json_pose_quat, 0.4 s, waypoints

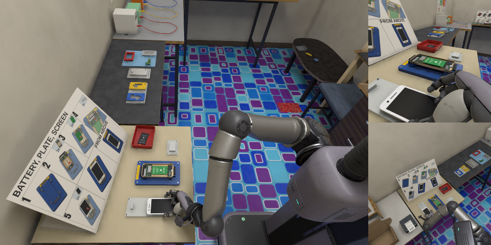R 531 -15 27, 72 0 -70, 1 -100 1, 36, tips 13 6 104, 13 73 105, 5 36 63, -8 34 56. Base. Camera 507 259 802, -4 -65 -76, -100 2 4
{"arm": {"position": [0.531, -0.015, 0.027], "rotation": [0.001, 0.921, 0.007, 0.389], "gripper": 0.036, "thumb": [0.013, 0.006, 0.104], "index": [0.013, 0.073, 0.105], "middle": [0.005, 0.036, 0.063], "ring": [-0.008, 0.034, 0.056]}, "base": [0.000, 0.000, 0.000]}

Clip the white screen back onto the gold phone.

{"arm": {"position": [0.533, -0.016, 0.024], "gripper": 0.023, "thumb": [0.013, 0.017, 0.104], "index": [0.013, 0.063, 0.105], "middle": [0.005, 0.036, 0.062]}}
